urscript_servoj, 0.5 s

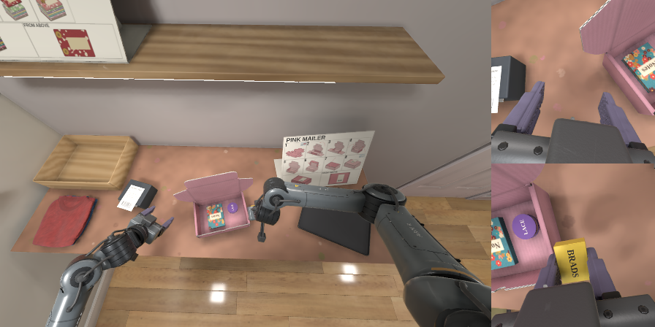R joints 46 34 -78 108 -74 -51 157, 394 -114 110, 27 4 -96, -11 -99 -7, 37. L joints -7 42 -8 116 -48 -40 35, 467 263 175, 58 -25 -77, -66 -71 -26, 76. Torso joints 741. Base. Camera 224 -18 877, 47 -13 -87, -27 -96 0
servoj([0.8033, 0.6007, -1.3556, 1.8833, -1.2972, -0.8889, 2.7322]) # right
rq_move(154) # right
servoj([-0.1135, 0.7354, -0.1333, 2.0316, -0.8345, -0.7016, 0.6023]) # left
rq_move(50) # left
set_torso([0.741])
set_base([0.000, 0.000, 0.0000])

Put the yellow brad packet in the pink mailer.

servoj([0.9220, 0.2700, -1.4899, 1.5262, -1.3525, -0.7356, 2.7606]) # right
rq_move(162) # right
servoj([-0.1140, 0.7354, -0.1328, 2.0332, -0.8364, -0.7010, 0.6046]) # left
set_base([0.000, 0.000, -0.0001])
